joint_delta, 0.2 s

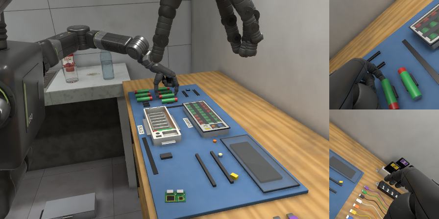R joints 150 66 -92 102 -83 97 -144, 445 -339 339, 0 0 -100, 100 0 0, 96, tips 15 -12 123, 21 106 124, 4 106 125, -13 107 122, -28 104 102. L joints 113 69 -106 114 63 -60 54, 531 308 34, -1 0 -100, -100 0 1, 41, tips 15 -7 125, 15 -82 125, 6 -44 69, -10 -40 61, -21 -40 55. Torso joints 167. Base. Camera 330 -665 407, 17 90 -41, 98 -21 -5

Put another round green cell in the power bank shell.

Rt500500500 L517492516511517471505486t501487500i501512499m500500498r500500498l500500499 B500500500
